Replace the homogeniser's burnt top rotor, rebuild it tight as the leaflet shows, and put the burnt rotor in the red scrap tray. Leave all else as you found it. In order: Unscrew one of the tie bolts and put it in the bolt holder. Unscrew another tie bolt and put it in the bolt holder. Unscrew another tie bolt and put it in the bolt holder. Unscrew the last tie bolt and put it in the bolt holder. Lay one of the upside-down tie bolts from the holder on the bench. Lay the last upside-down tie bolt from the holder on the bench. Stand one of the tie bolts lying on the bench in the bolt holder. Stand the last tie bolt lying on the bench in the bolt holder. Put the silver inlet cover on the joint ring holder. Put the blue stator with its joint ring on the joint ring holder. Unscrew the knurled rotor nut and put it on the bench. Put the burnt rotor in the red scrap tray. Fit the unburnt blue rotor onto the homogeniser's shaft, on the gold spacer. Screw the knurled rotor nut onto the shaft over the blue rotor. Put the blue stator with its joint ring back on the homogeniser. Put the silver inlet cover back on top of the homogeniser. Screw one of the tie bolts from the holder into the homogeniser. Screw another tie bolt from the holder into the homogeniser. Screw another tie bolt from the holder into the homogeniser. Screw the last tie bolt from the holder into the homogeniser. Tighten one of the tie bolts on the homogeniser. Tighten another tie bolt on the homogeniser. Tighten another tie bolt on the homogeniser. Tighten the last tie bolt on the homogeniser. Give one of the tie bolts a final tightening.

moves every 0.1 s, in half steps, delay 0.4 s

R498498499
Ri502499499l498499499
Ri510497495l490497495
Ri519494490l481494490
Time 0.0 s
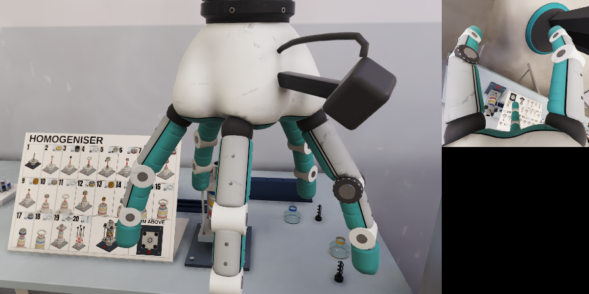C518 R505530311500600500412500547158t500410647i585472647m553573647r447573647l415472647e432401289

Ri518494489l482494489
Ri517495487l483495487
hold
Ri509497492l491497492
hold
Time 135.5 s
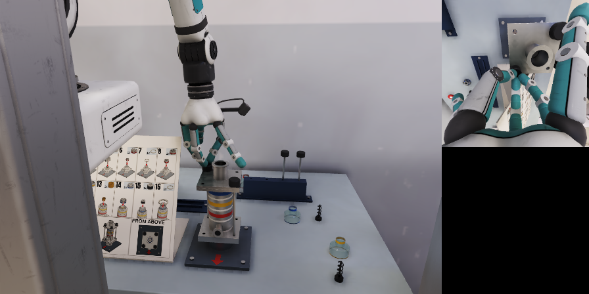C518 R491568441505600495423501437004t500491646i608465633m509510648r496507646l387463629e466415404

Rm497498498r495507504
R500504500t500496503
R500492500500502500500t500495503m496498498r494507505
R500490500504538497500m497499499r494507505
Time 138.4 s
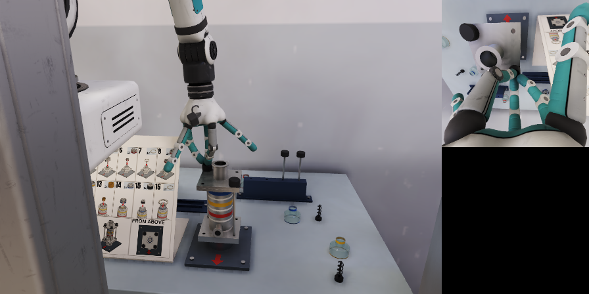C518 R491569442505600494437508577005t500491646i608465633m506509647r492508647l387463629e466415405

R504512497494390508500m498499499
R503512499494392508500t500495503
R503512499494392506500
R503512499494396506500t500494504m497498499
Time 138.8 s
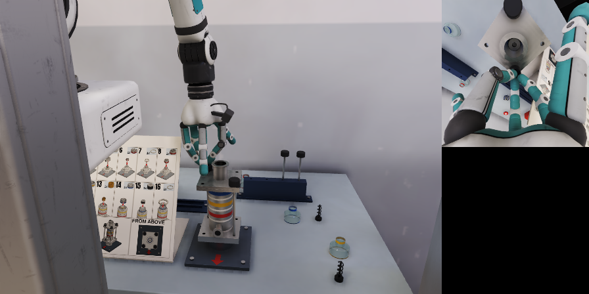C518 R491568441505600494401506510005t500492645i608465633m507509648r493508647l387463629e466415405

R502512501497430505500t500493504m496498498r504499498
Rt500492505
R502512501500494500500t500491505m496497497r504498498
Rt500490505m495496497r505497498
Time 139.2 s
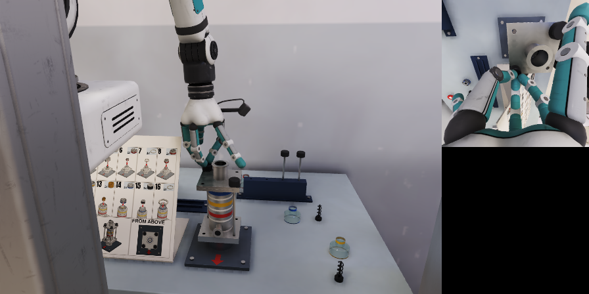C518 R491568441505600494417501444005t500493645i608465633m508510648r493510647l387463629e466415405

Rt500488506
Rm495495497
R500502500t500487506m495495496r505496497
R500492500500504500500t500486506
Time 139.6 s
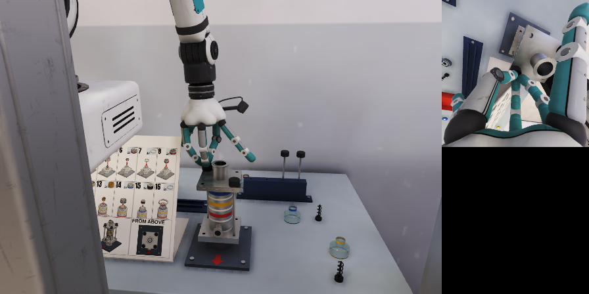C518 R491568441505600494437499422005t500494645i608465633m508511648r493511647l387463629e466415404

R502490501501538498500m497498498r502498498
R503494499502578496500t500498501m499500500r500501500
R501496498506600494500t500507497m499501500
R499498497506606494500t500508496m499501500
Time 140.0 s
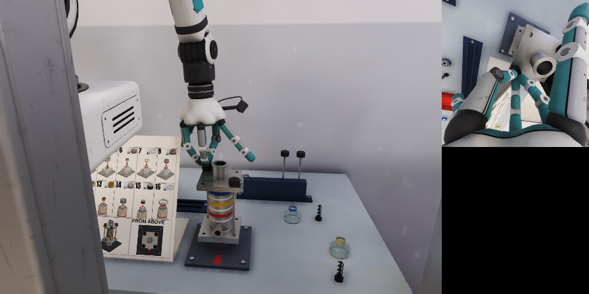C518 R491568441505600494437499422004t500490647i608465633m507508647r494508647l387463629e466415404

R499498497506606494500t500506497
R501500498506606494500m499500500
R501500498504606493500
R499500497504606493500
